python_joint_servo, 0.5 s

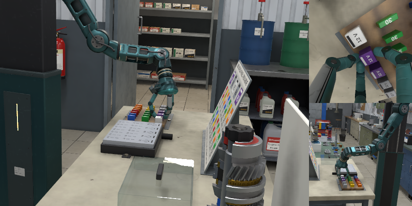R joints 67 24 62 -40 -75 -101, 195 -441 41, 0 0 -100, 75 66 -1, 23, tips 0 -10 153, 33 19 153, -9 5 153. Torso joints 812. Base. Camera -1278 -896 480, 92 31 -25, 33 -94 5
arm.servo_j([1.166, 0.414, 1.073, -0.690, -1.301, -1.763])
arm.gripper.move(0.023)
arm.move_thumb(0.000, -0.010, 0.153)
arm.move_index(0.033, 0.019, 0.153)
arm.move_middle(-0.009, 0.005, 0.153)
torso.move(0.812)
base.move(0.000, 0.000, 0.000)

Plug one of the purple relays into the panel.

arm.servo_j([1.166, 0.409, 1.117, -0.684, -1.330, -1.788])
arm.gripper.move(0.009)
arm.move_thumb(0.000, 0.018, 0.134)
arm.move_index(-0.003, -0.002, 0.133)
arm.move_middle(0.024, -0.014, 0.124)
